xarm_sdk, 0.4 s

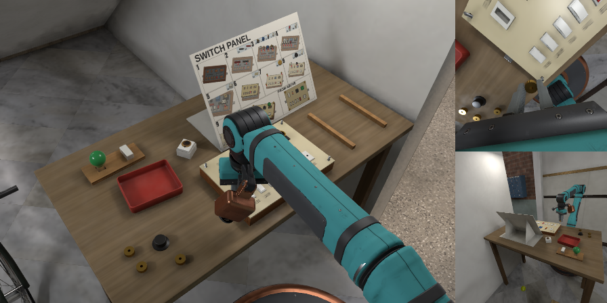R 315 -102 935, 1 1 -100, -74 -67 -1, 24. Base. Camera -13 387 1710, 42 -55 -72, -78 -62 2
arm.set_servo_cartesian([315.3, -102.0, 934.7, -179.4, 0.0, -47.9])
arm.set_gripper_position(183)
base.move(0.0, 0.0, 0.0)

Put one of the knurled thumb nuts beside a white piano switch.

arm.set_servo_cartesian([289.2, -113.3, 912.9, -180.0, 0.0, -40.4])
arm.set_gripper_position(113)
base.move(0.0, 0.1, 0.0)
